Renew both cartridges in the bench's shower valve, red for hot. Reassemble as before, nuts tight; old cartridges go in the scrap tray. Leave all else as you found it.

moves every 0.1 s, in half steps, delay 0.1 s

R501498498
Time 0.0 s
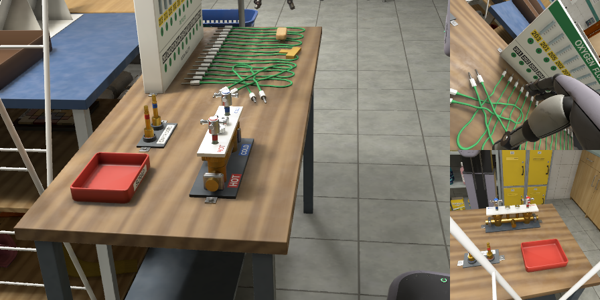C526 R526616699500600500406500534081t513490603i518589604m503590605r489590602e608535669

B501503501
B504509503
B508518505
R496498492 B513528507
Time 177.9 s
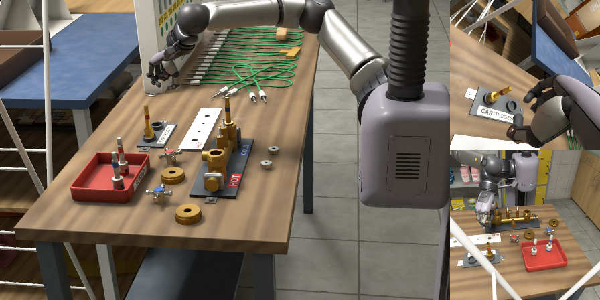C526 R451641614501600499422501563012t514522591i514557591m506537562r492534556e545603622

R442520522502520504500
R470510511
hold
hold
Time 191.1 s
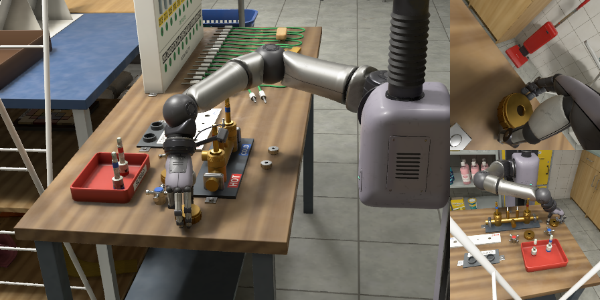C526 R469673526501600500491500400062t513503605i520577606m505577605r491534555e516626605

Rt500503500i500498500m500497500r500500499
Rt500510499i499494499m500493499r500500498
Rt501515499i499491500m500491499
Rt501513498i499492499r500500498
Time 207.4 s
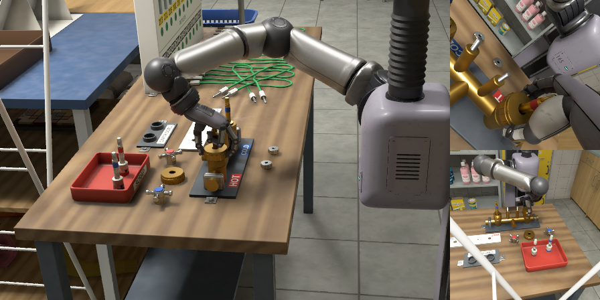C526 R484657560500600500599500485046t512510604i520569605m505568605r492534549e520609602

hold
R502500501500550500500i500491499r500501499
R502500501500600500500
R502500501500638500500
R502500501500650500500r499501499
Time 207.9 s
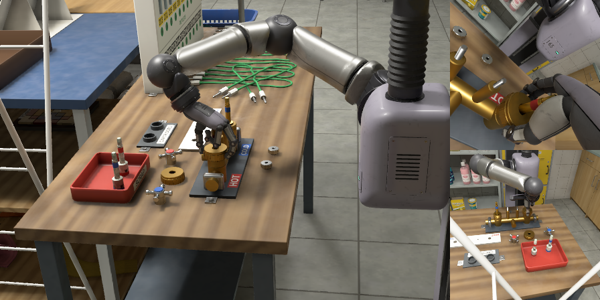C526 R484657560500600500589500454046t511510604i520568605m505568605r492535548e522609606

R500500500500652500500
R500500500500654500500
R500500500500654500500t505518498m500491498r500501499
R503500500500654500500
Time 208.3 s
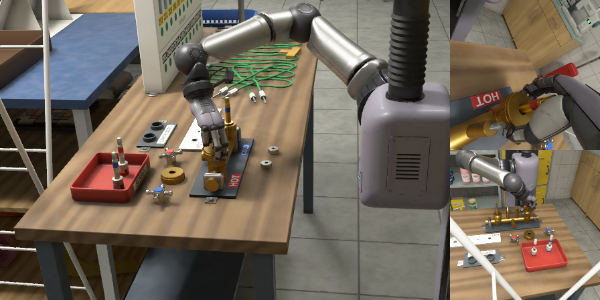C526 R484657560500600501520501402046t511510604i521569605m505569605r491536547e536607619

R501500498499648502500e598448519
R502500497499642502500
R502500497499632502500
R504500495499622502500
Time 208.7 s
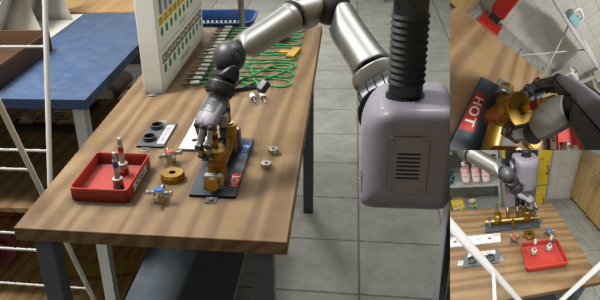C526 R483657561500600500439501421046t513510605i521569605m505568605r491536547e553598623

R502500497500612500500e543352341
R503500500500598500500e527396364
R503500500500584500500e512442408
R503500500499574502500e500470441
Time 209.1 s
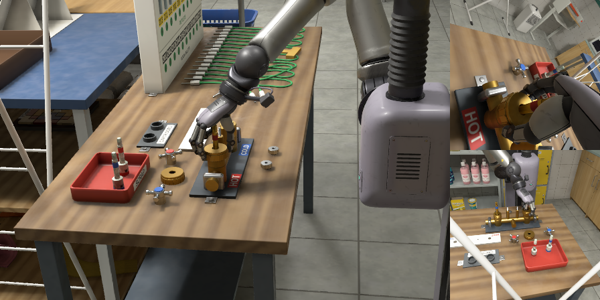C526 R484657561501600500402501479046t512510605i521569605m505568605r491536547e561574598

R501500498502572501500e493478445
R501500498502588501500e478480438
R500500497503614500500e453492446
R500500497502636501500e424510462
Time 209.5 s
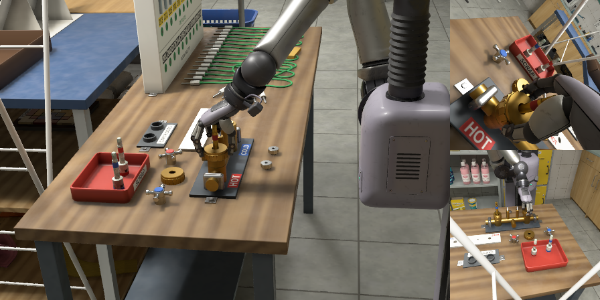C526 R484657561500600500402500519046t513510605i521569605m505568605r491536547e560571592

R500500497502648501500i498491499e411518453
R500500497502620501500t501508500i499496500m500496500
Rt500501500i500501500m500501500
R500496497500498500500t500499500i501502500m500502500e499502509
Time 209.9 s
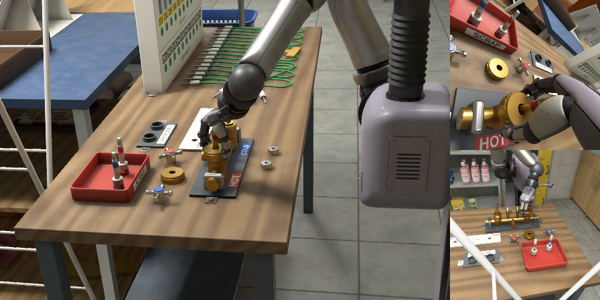C526 R484657561500600500443500582047t513509605i520569605m505568605r491536547e548572584

R501492498500430500500t501498500i501503500m500503500e521518587
R500488500498380499500t501497500i500504500m500504500e543536639
R501486498500356500500t500496500i500504500m500504500r500499502e552556661
R501488498499354502500i499502500r500498505e549582658
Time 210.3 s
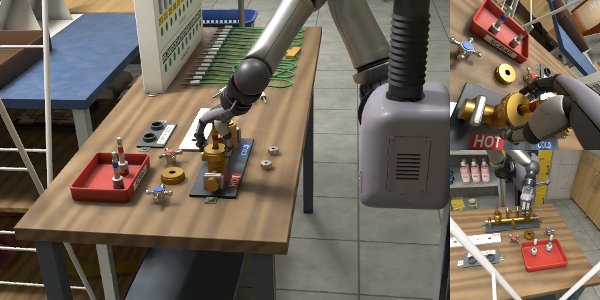C526 R484656560501600500416501554054t513506605i521573605m505572605r491536547e549575593

R502490497499362502500r500498506e538600646
R500494500499370502500r500498506
R500494500500376503500r500499504
R498496499500378503500t500501500
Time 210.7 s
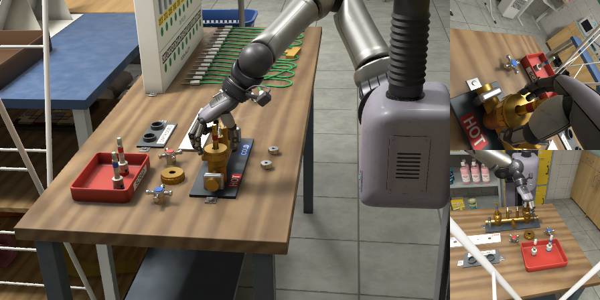C526 R484654560501600499403501476058t513504605i520574605m505575605r491534553e556590618

R498498499502376501500
R498500499502374501500r500500501
R498500499499370502500
R500498497499362502500e425550491
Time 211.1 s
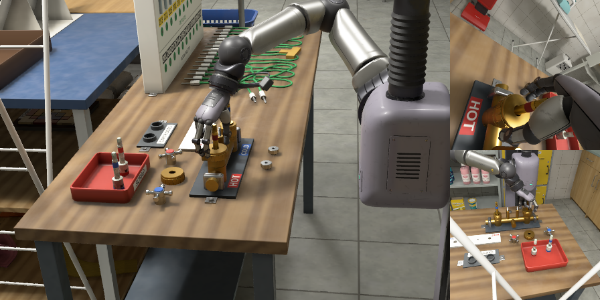C526 R484654561501600501443501418058t513504605i520574605m505575605r491533555e554604627

R500498497497354500500
R500502497497348500500
R500506497497346500500
R502508497499348502500
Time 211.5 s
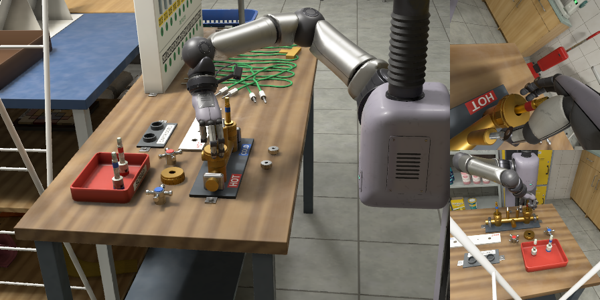C526 R484654561500600500524500403057t513505605i520574605m505575605r491533555e539611623

R502510497500348500500e408516419
R502512497500348500500e422504414
R501512498500366500500t499505500i500495500m501495500e442484419
R501506498500412500500t499509500e470470442
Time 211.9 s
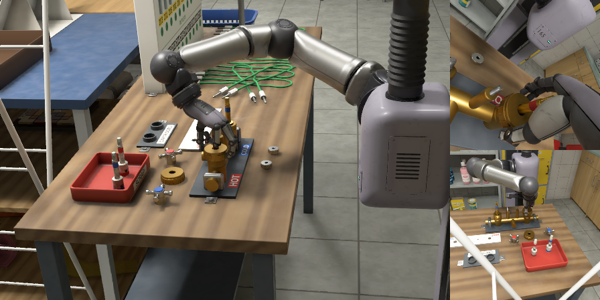C526 R484656560500600499591500458057t513505605i520574605m505575605r491533555e523613610

R503500500502458501500t500503500i500495500m500495500
Rt500498500i499500500m500495500
Rt500501500i500499500m500499500
Rt500510499i500496500m500497499r500501498
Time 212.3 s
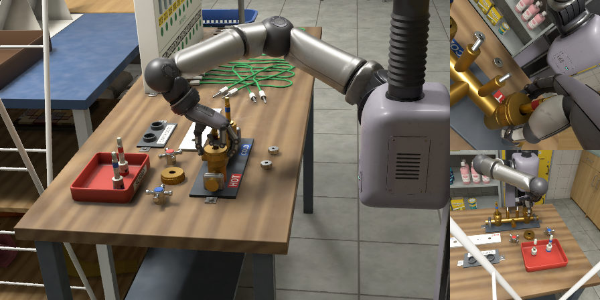C526 R484657561500600500599500485050t513507605i520570605m505569605r491533555e520609602

Rt500517498i500492500m500495499r500500497
Rt500518498m500493499
R501498498500518500500t500521496i499490499m500491498r500500498
R501498498500564500500t501522496m500490498r500500498
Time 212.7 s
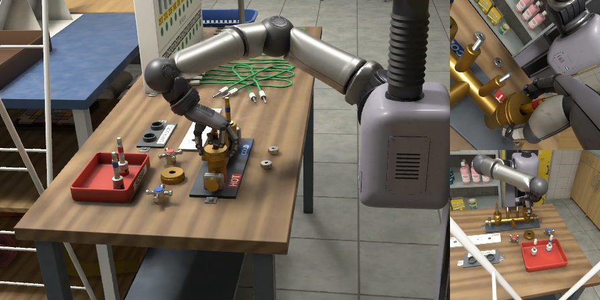C526 R484657561500600500599500485047t513510605i520569606m505569605r491534553e520609602

R501500498500610500500t501524495i499487498m500488497r500500498
R501498498500640500500r500500498
R501498498500650500500r500500498
R501498498500652500500
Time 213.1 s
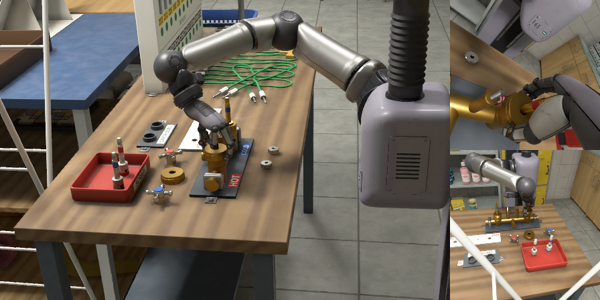C526 R484657561500600500564500423046t512510604i521568605m506569605r491534550e530608613

R501498498500652500500t503524496r500501498
R500500497500652500500
R500500497500650500500e601462534
R500500497499648502500
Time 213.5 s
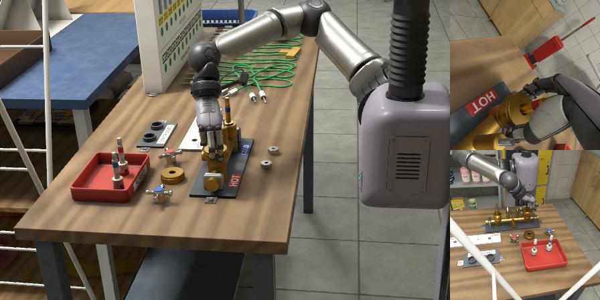C526 R484657560501600501479501402046t513510605i521568605m506569605r491535548e547603623

R500498497499640502500r500501499
R500498497499620502500
R501498498499600502500
R500498500500588500500e535378363
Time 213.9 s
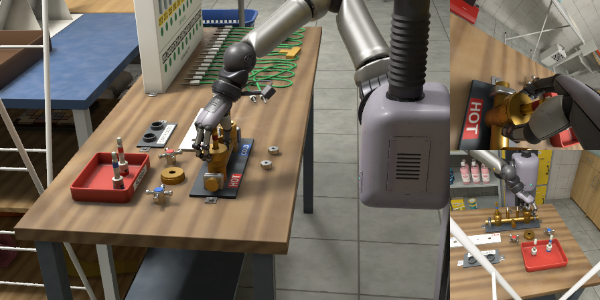C526 R484657560500600500419500442046t512510605i521568605m506569605r491536547e558585613

R500498500500582500500e522410380
R500498500500576500500e511448417
R500500500500570500500e501474451
R500498500499568502500e494482456
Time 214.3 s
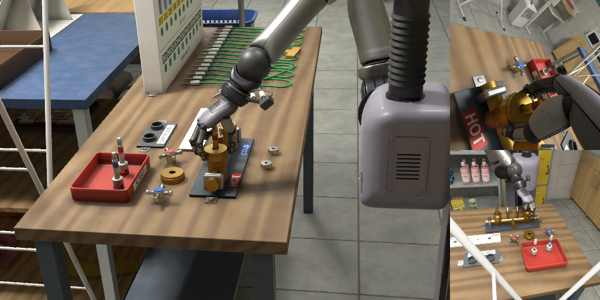C526 R484657560500600500402500478046t513510605i521568605m506569605r491536547e561574598

R500498500500570500500e490480449
R500500500500592500500e474484444
R500500500500620500500e444500457
R500500500502642501500e416516469
